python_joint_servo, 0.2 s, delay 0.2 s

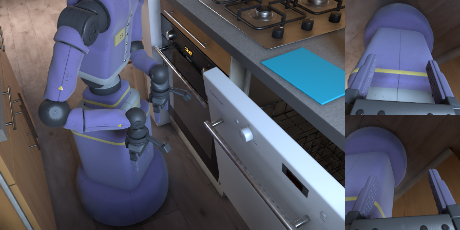R joints 2 50 -30 114 36 -77 38, 240 -221 554, 0 0 -100, 0 -100 0, 68. L joints 3 0 -41 107 -5 -100 40, 225 3 564, 0 0 -100, 0 -100 0, 68. Torso joints 191. Camera 608 -853 1366, -28 70 -66, 94 35 -3
right.servo_j([0.035, 0.879, -0.531, 1.981, 0.628, -1.338, 0.669])
right.gripper.move(0.068)
left.servo_j([0.057, 0.008, -0.712, 1.860, -0.089, -1.748, 0.693])
left.gripper.move(0.068)
torso.move(0.191)

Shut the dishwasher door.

right.servo_j([0.023, 0.899, -0.504, 2.030, 0.621, -1.340, 0.685])
left.servo_j([0.062, 0.013, -0.722, 1.909, -0.108, -1.768, 0.695])
torso.move(0.149)
